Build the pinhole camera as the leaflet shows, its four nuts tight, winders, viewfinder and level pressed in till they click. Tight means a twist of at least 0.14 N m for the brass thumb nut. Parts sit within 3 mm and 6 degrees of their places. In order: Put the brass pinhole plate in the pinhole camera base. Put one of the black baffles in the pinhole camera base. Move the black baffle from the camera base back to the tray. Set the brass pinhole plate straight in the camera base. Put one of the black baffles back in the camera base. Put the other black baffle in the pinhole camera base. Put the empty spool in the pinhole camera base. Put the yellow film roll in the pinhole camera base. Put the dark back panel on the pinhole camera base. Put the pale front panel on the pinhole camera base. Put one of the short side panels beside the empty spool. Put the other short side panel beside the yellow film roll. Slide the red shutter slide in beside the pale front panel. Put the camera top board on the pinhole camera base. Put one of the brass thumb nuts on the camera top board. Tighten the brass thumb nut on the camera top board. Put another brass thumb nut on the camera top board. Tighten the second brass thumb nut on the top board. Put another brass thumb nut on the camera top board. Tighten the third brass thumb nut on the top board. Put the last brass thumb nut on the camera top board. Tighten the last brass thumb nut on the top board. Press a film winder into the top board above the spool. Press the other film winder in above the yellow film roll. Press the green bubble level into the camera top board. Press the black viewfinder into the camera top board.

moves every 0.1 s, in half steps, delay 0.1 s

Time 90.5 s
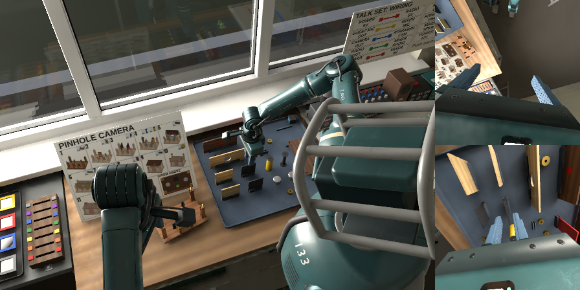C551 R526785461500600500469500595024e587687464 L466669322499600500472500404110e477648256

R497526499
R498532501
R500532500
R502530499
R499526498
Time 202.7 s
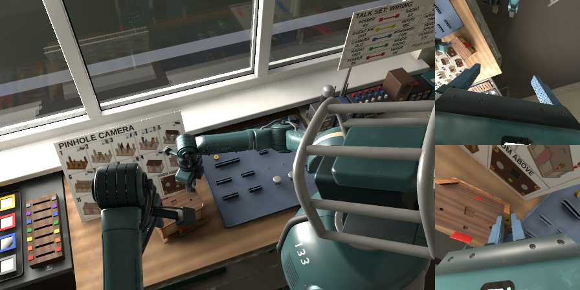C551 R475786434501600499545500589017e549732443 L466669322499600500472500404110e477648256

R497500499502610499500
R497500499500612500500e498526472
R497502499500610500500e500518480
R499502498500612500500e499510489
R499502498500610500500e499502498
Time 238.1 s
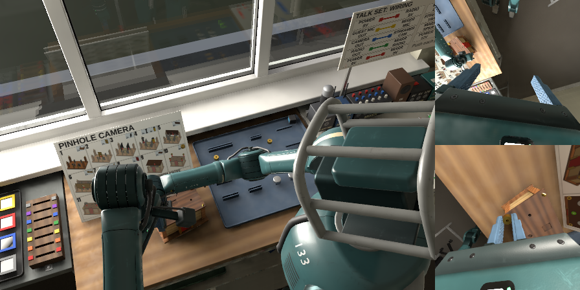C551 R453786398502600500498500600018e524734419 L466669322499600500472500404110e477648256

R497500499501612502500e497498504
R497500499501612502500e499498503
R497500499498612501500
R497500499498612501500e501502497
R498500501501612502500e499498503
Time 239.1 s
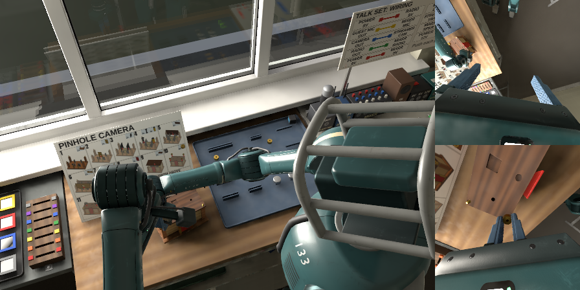C551 R453786398501600500589499454018e524734418 L466669322499600500472500404110e477648256

R500500500501604502500
R500500500501566502500e505516478
R500500500500526500500
hold
hold
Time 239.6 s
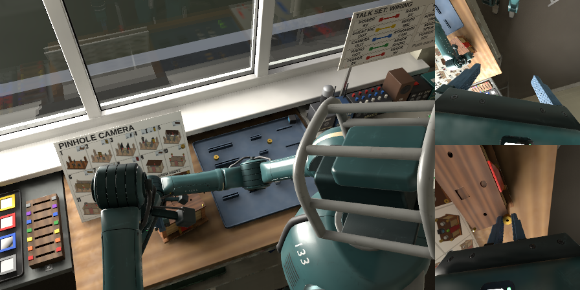C551 R453786398501600500537500407018e525738413 L466669322499600500472500404110e477648256

R502500499500486500514
R502500499500468500509
R500500500500436500500
R500500500500406500500
R500502500499392498500
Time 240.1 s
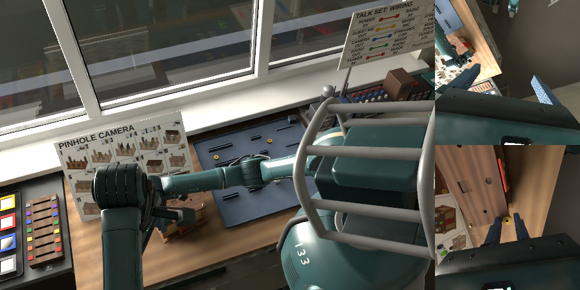C551 R453786398501600500558500419027e525737415 L466669322499600500472500404110e477648256

R500500500499392498500
R500500500500390500500
R500500500500392500500
R502500499500392500500
R503500501500390500500e496486515
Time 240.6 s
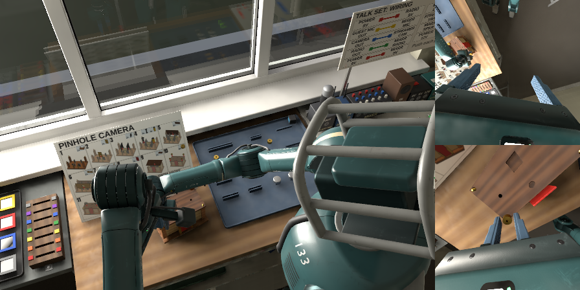C551 R453786398501600500600499505027e523731421 L466669322499600500472500404110e477648256

R500500500499390498500
R500500500499392498500
R501500502500392500500
R500498500500392500500
R500498500500392500500
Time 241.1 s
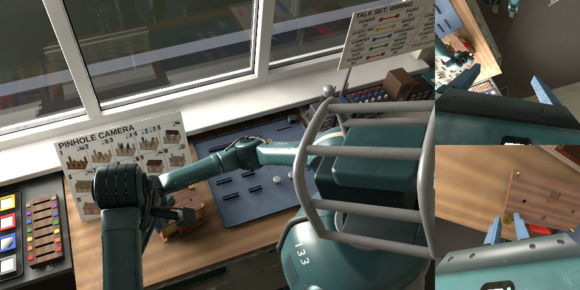C551 R453786398501600500548499587027e522727425 L466669322499600500472500404110e477648256

R500500500500392500500
R501500502500390500500e497490508
R499500503499390498500
R500500500499390498500
R500500500500390500500
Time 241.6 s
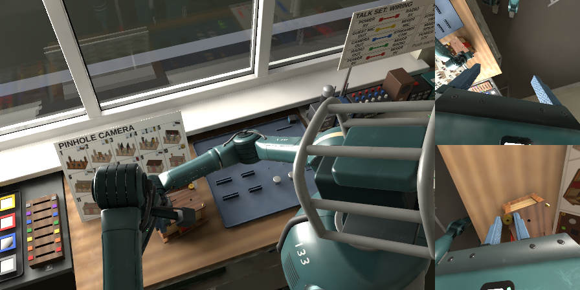C551 R453786398501600500452500588027e520723428 L466669322499600500472500404110e477648256

R500500500500390500500
R499500503500392500500
R498500501500392500500
R500500500499390498500
R500500500499390498500
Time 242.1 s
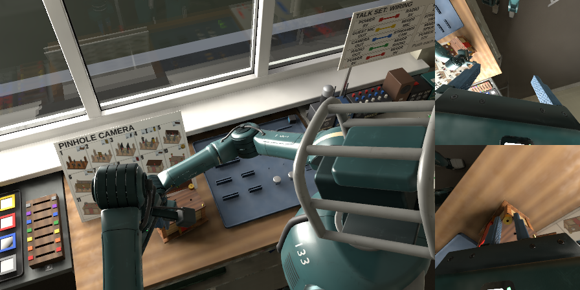C551 R453786398501600500400501506027e519718430 L466669322499600500472500404110e477648256

R498500501500392500500
R498500501500392500500
R500500500500390500500e496494502
R500498500500390500500
R500500500502392499500
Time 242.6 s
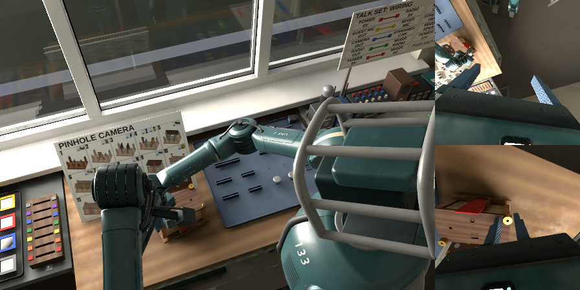C551 R453786398501600500442500418027e518715431 L466669322499600500472500404110e477648256

R500500500502392499500
R499500498499396498500
R499500498499424498500
R500500500500456500500
R500500500500480500500
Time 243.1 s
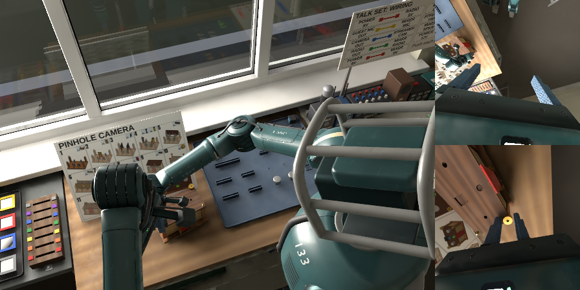C551 R453786398501600500529500404027e516712431 L466669322499600500472500404110e477648256

hold
hold
R500500500500502500473
hold
hold
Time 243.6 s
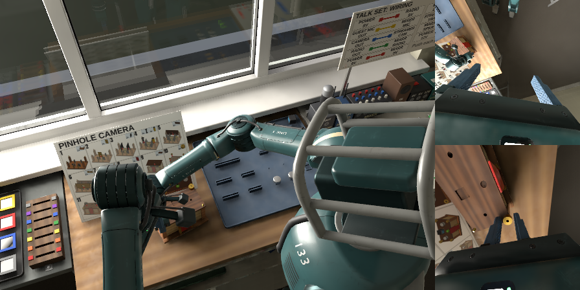C551 R453786398501600500537499407023e516712431 L466669322499600500472500404110e477648256

hold
R500500500500508500500
R500500500500544500500
R500500500501582502500
R501500502501602502500
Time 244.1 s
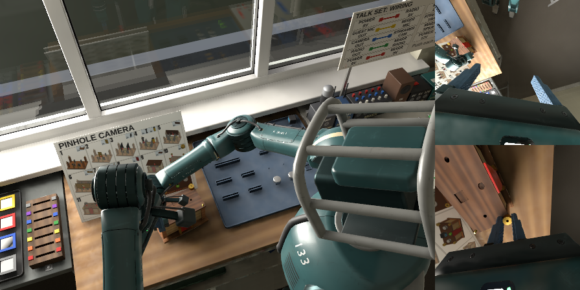C551 R453786398501600500524499403018e516712431 L466669322499600500472500404110e477648256

R501500502500606500500
R501500502500606500500
R500500500500604500500e506518495
R500500500500604500500
R500500500500606500500
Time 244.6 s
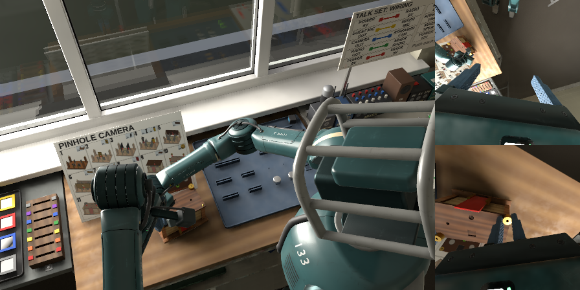C551 R453786398501600500428501431018e518716430 L466669322499600500472500404110e477648256

R502500499501606502500
R502500499501606502500
R502500499500606500500
R502500499498606501500
R502500499498606501500
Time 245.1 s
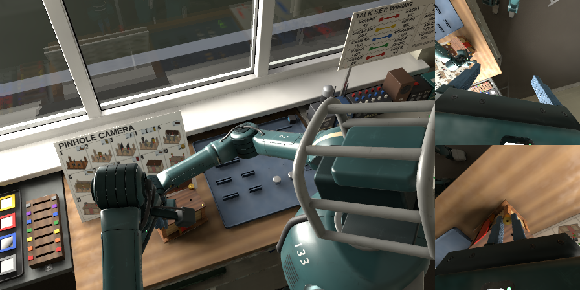C551 R453786398501600500401501512018e519719429 L466669322499600500472500404110e477648256

R502500499500606500500
R502498499500606500500
R502498499500608500500
R500498500501606502500e507520490
R500498500501606502500
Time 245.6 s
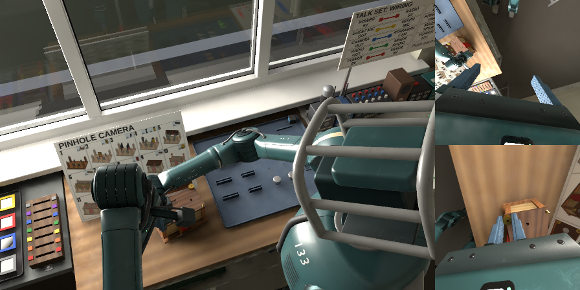C551 R453786398501600500455501589018e520722428 L466669322499600500472500404110e477648256

R499498498500606500500
R499498498500606500500
R499498498500604500500
R499498498501606502500
R499498498501606502500
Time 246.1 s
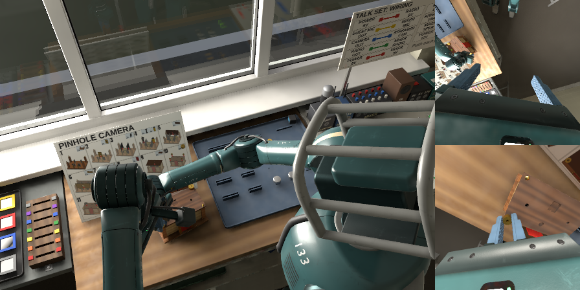C551 R453786398502600500549499587018e522727425 L466669322499600500472500404110e477648256

R499498498500606500500
R499498498500606500500
R499498498500606500500e506522480
R497498499500606500500
R499498498501604502500
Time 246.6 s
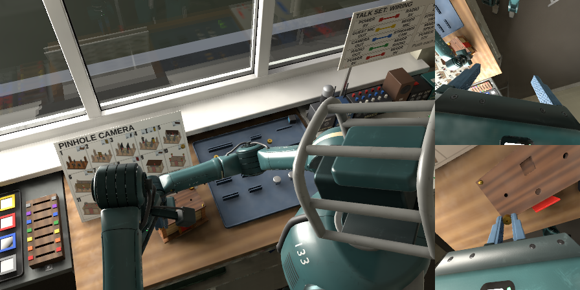C551 R453786398502600500600498508018e523732421 L466669322499600500472500404110e477648256

R500498500501606502500
R500498500498606501500
R500498500498606501500
R500498500500598500500
R500498500500562500500
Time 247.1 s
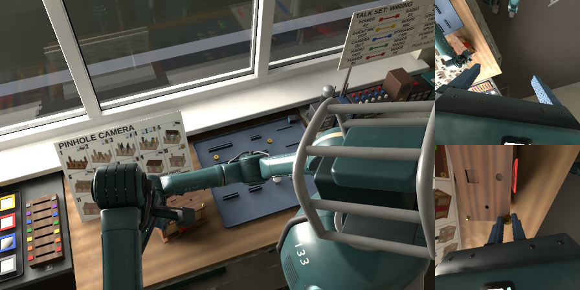C551 R453786398501600500555499416018e524737415 L466669322499600500472500404110e477648256

R500498500500522500500
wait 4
R500496500
hold
hold
R500496500500488500514
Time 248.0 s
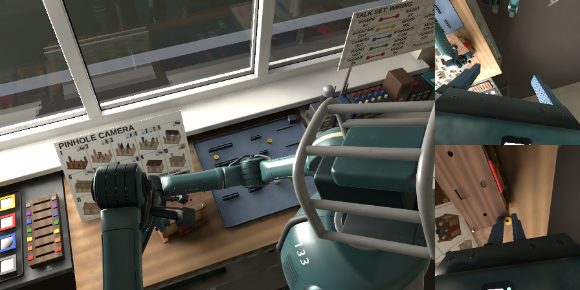C551 R453786398501600500539499408018e525737414 L466669322499600500472500404110e477648256

R500496500500468500509
R502500499500436500500
R502502499500408500500
R500500500500394500500
R502500499500392500500e496486515
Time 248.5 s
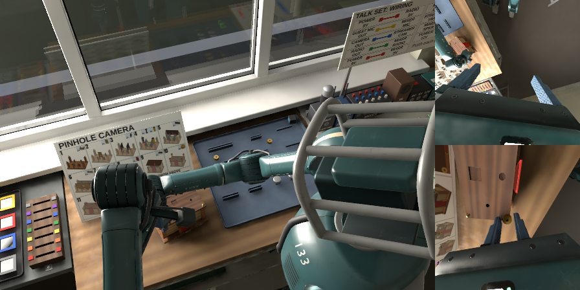C551 R453786398501600500580499441027e524735417 L466669322499600500472500404110e477648256

R500500500500390500500
R502500499500390500500
R501500502500392500500
R500500500500390500500
R500500500502390499500
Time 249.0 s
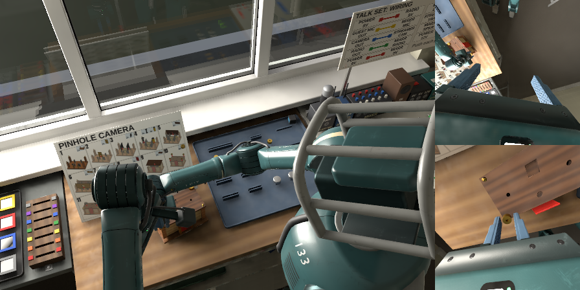C551 R453786398501600500593499537027e523730422 L466669322499600500472500404110e477648256

R501500502502392499500
R500500500499392498500
R500500500499390498500
R501498502500390500500e498488510
R501500502500392500500
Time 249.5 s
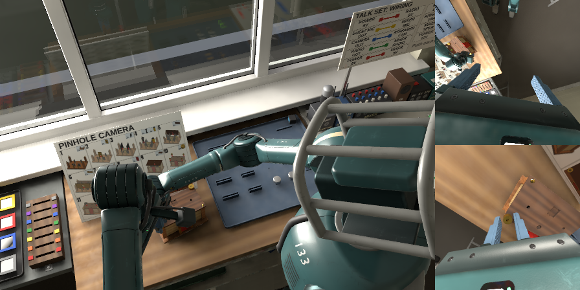C551 R453786398501600501518499598027e521725426 L466669322499600500472500404110e477648256

R500500500499390498500
R498500501499390498500
R500500500500392500500
R501500502500392500500
R501498502500390500500
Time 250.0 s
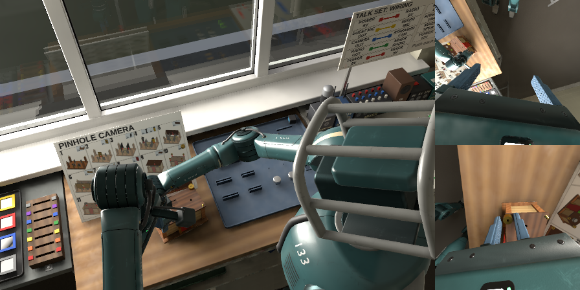C551 R453786398501600501427500568027e520721428 L466669322499600500472500404110e477648256

R498500501499390498500
R497500499499390498500
R500500500500390500500
R500500500500392500500e497494504
R498500501500390500500
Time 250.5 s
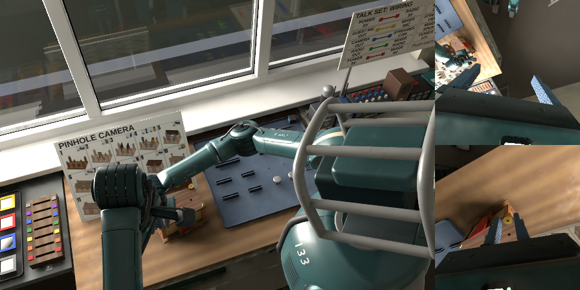C551 R453786398501600500403501474027e518717430 L466669322499600500472500404110e477648256

R500500500499390498500
R500500500499392498500
R500500500500392500500
R500500500500390500500
R500500500502390499500
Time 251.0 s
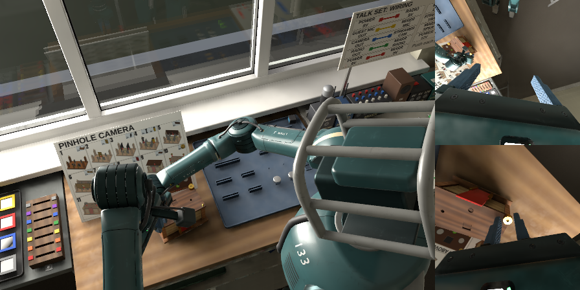C551 R453786398501600500481500402027e517713431 L466669322499600500472500404110e477648256

R499498498502398499500
R499498498500426500500
R500500500499456498500
R501500502500480500500
R500500500
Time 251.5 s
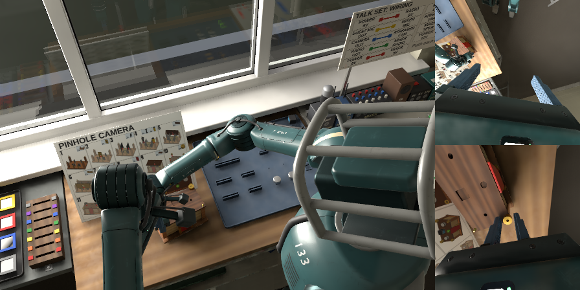C551 R453786398501600500538500408027e516712431 L466669322499600500472500404110e477648256

hold
R500500500500502500473
hold
hold
hold
R500500500500508500500
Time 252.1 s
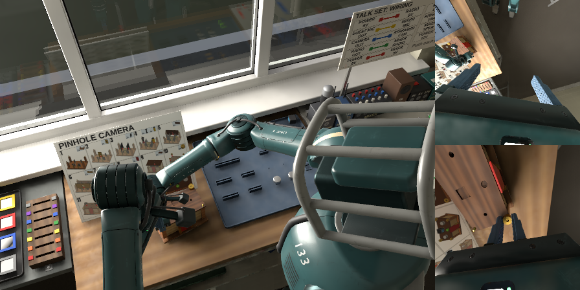C551 R453786398501600500539500408018e516711431 L466669322499600500472500404110e477648256

R500500500500544500500
R500500500500584500500
R500500500500604500500
R500502500500608500500e507518497
R501502502500610500500
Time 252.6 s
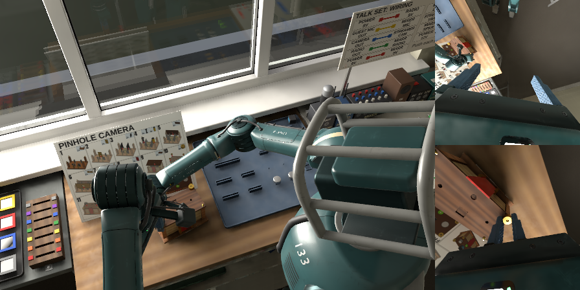C551 R453786398501600500488500401018e517713431 L466669322499600500472500404110e477648256

R501502502500608500500
R501502502501608502500
R501502502501610502500
R501502502500610500500
R501502502498608501500
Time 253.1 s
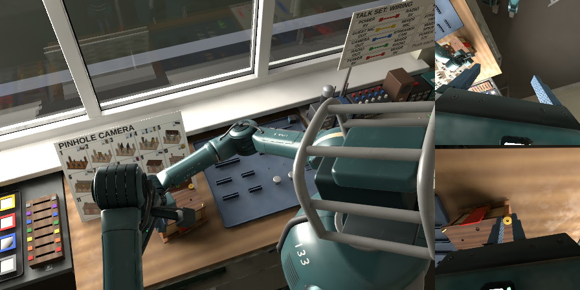C551 R453786398501600501410501457018e518716430 L466669322499600500472500404110e477648256

R501502502500610500500
R503502501500610500500
R503502501500610500500
R503502501500610500500
R502502499500608500500e507520490
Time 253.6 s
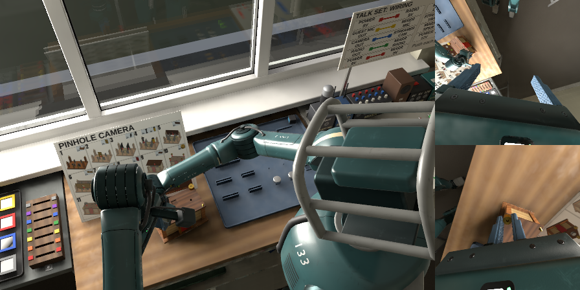C551 R453786398501600500416501553018e519720429 L466669322499600500472500404110e477648256

R502502499502608499500
R502502499502608499500
R502502499500608500500
R502502499500610500500
R502502499500610500500
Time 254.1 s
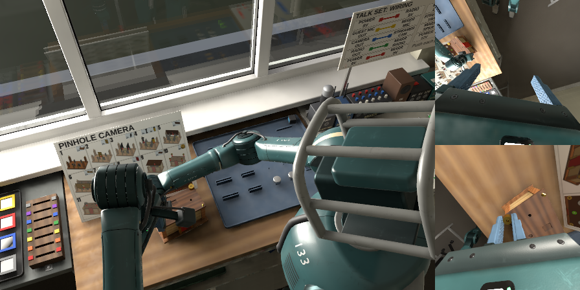C551 R453786398501600500499500600018e521724427 L466669322499600500472500404110e477648256

R502502499500608500500
R501502497500610500500e508524483
R501502497500610500500
R501502497500610500500
R501502497500608500500
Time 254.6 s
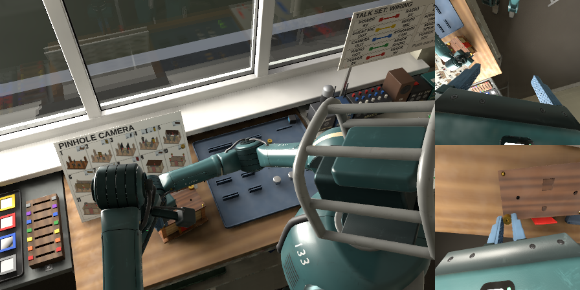C551 R453786398501600500585499553018e522729423 L466669322499600500472500404110e477648256

R501502497500608500500
R499502498500608500500
R499502498500610500500
R499502498501608502500
R499502498501604502500
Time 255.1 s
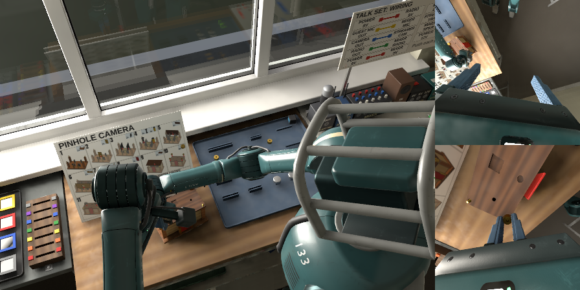C551 R453786398502600500586499448018e524734418 L466669322499600500472500404110e477648256

R499502498498586501500e507520477
R499502498498566501500
R497500499499556503500e507526459
R497500499501550502500e509538425
R499500498500532500500e507528435
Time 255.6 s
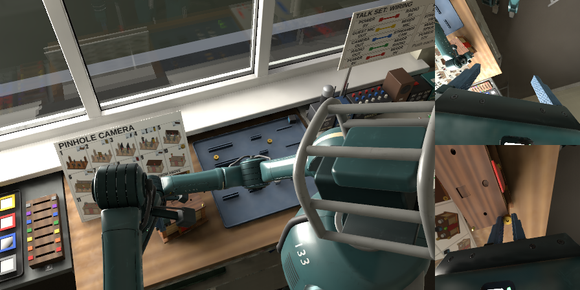C551 R453786398501600500533500406018e525741408 L466669322499600500472500404110e477648256

R501500497500512500500
hold
hold
R499500498500486500514e499496512
R499500498500468500509e498488529
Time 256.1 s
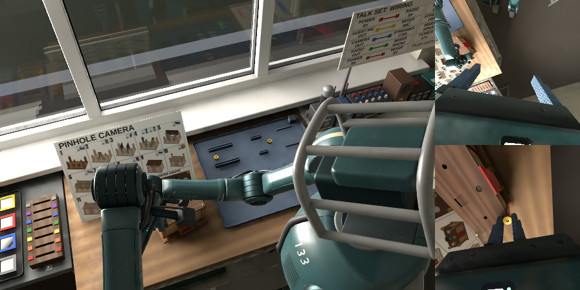C551 R453786398501600500524500403018e526742405 L466669322499600500472500404110e477648256

R499500498500438500500e495478551
R498500501500414500500e492470559
R500500500499404498500
R500500500499402498500e492466544
R502500499498400501500
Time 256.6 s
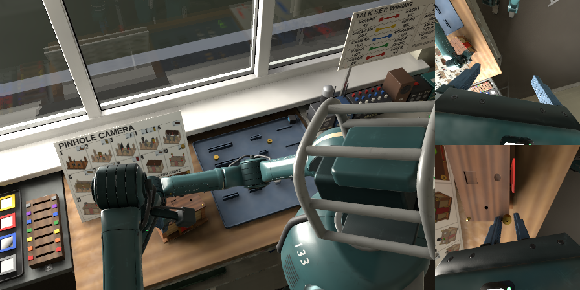C551 R453786398502600501580499440027e524735417 L466669322499600500472500404110e477648256

R501500502500402500500
R502500499499402498500
R500498500499402498500
R500500500500402500500
R500500500500402500500
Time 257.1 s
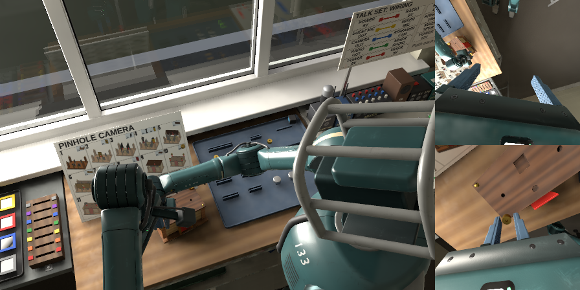C551 R453786398502600500596498526027e522729423 L466669322499600500472500404110e477648256

R501500502500402500500
R500498500500402500500
R500500500499400498500
R500500500499400498500
R500500500500402500500
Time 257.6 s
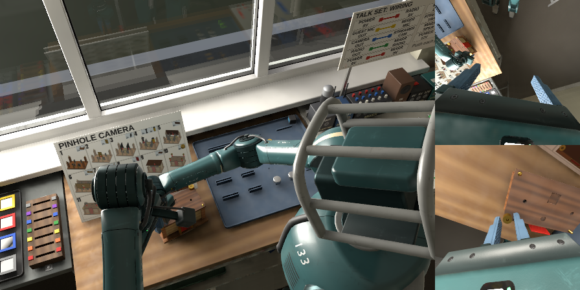C551 R453786398501600501546499589027e521726426 L466669322499600500472500404110e477648256

R500500500500406500500e498492505
R500500500500432500500
R500500500500460500500
R500500500500482500500
hold
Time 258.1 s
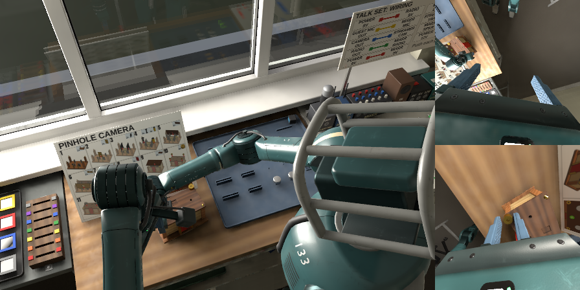C551 R453786398501600501479500598027e521723427 L466669322499600500472500404110e477648256

hold
R500500500500500500473
hold
hold
hold
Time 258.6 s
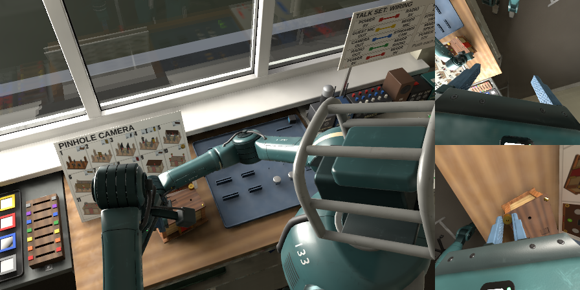C551 R453786398501600501476500597019e521723428 L466669322499600500472500404110e477648256

R500500500500506500500
R500500500500534500500
R499500498500564500500
R499500498498580501500
R499500498498578501500
